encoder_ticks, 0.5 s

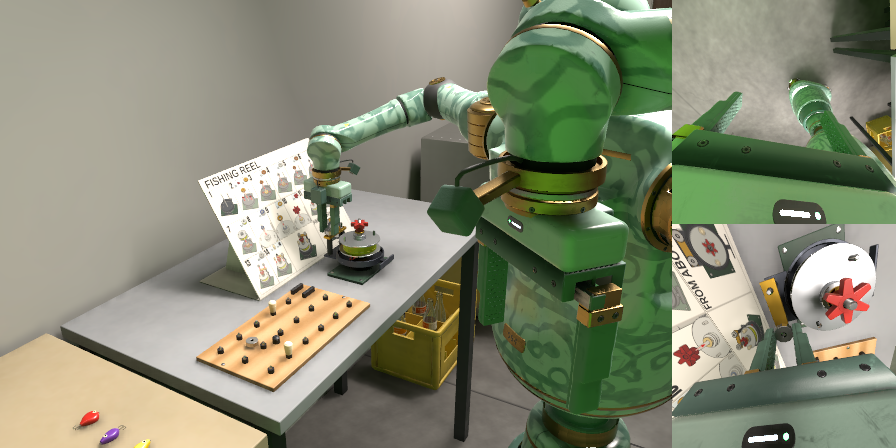R joints 90 103 -103 100 -117 86 116, 285 -596 105, 0 0 -100, -59 81 0, 24. L joints -3 133 18 105 164 -102 55, 390 372 401, 0 0 -100, 0 -100 0, 110. Torso joints 365. Base. Camera 639 707 670, -25 -89 -38, -96 29 -4
3075,3220,881,3183,718,3022,3366,24,2013,3556,2254,3240,3912,885,2673,110,365,0,0,2048

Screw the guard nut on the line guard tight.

3078,3217,878,3181,716,3025,3853,11,2013,3557,2254,3240,3912,885,2673,110,365,0,0,2048
